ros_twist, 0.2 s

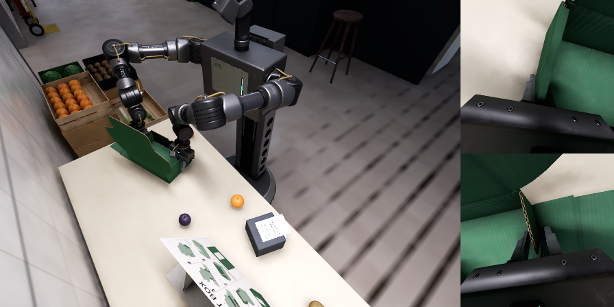R 542 -244 24, 31 5 -95, 16 -99 0, 30. L 477 0 19, 28 5 -96, 16 -99 -1, 9. Base. Camera 850 627 921, -50 -43 -75, -66 75 1

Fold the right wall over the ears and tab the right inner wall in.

right_twist: {linear: {x: -0.059, y: -0.017, z: 0.173}, angular: {x: -0.02, y: 0.00, z: -0.02}}
right_gripper: {position: 0.030}
left_twist: {linear: {x: 0.000, y: 0.000, z: 0.000}, angular: {x: 0.00, y: 0.00, z: 0.00}}
left_gripper: {position: 0.005}
cmd_vel: {linear: {x: 0.000, y: 0.000}, angular: {z: 0.00}}
